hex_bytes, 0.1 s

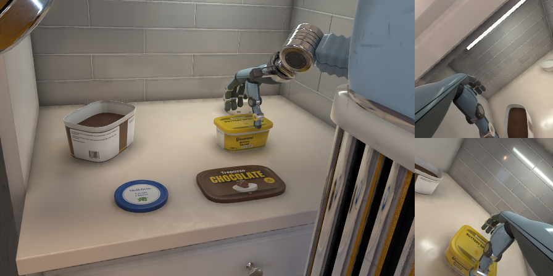R 107 305 846, 3 100 1, -44 1 90, 107, tips 16 27 126, 25 151 128, 6 151 128, -11 151 123, -27 153 105. L -193 34 710, 0 100 0, 33 0 -94, 108, tips 16 -23 126, 25 -155 127, 7 -155 127, -11 -156 122, -28 -156 103. Camera 1284, 3 41 91, 100 -7 0

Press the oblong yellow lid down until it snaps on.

8047477EA7DB82480001C800800800800800800800800800800800800800800800800800800800800800000800800800800800800800800800800800800800800800
